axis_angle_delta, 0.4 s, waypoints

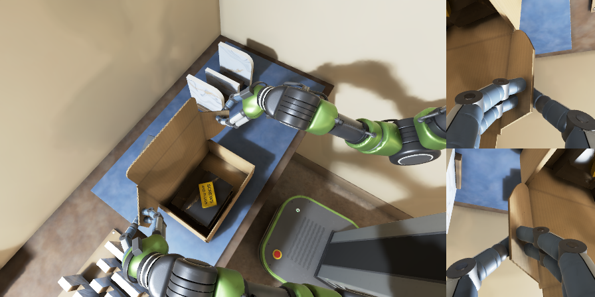R 561 -49 232, 65 34 -68, -47 88 -1, 0, tips 0 -10 145, 12 3 145, -12 10 146. L 577 293 233, 68 -41 -61, 52 85 0, 0, tips 0 11 144, 12 -2 144, -12 -9 146. Base. Camera 358 244 795, 24 -33 -91, -85 -52 -4

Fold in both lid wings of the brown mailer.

right position: -2.8 3.3 -0.5; rotation: 0.01 -0.37 -0.93 11.7; thumb: 0.0 1.5 -0.7; index: 0.0 -0.8 -0.4; middle: 0.0 -1.2 -0.4
left position: -3.1 -3.1 -0.5; rotation: -0.06 -0.27 0.96 16.9; thumb: 0.0 -1.4 -0.7; index: 0.0 0.6 -0.3; middle: 0.0 1.3 -0.6
base: 0.0 0.0 0.0
